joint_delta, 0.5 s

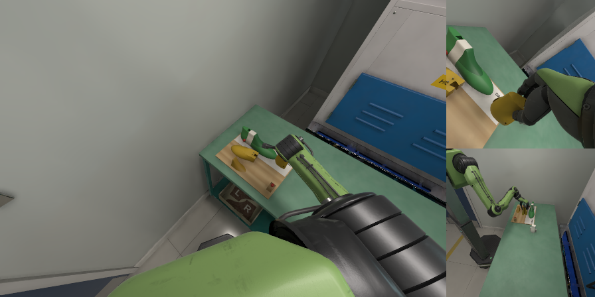R joints -10 39 117 -92 58, 389 -417 183, -12 -14 -98, 65 -76 4, 24, tips 14 27 124, 24 65 125, 5 67 125, -10 43 56. Torso joints 852. Base. Camera 119 -22 805, 53 -18 -83, -31 -95 0

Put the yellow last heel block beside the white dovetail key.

R317634481800541485t505537484i497481493m500484493r500500500 B500500500
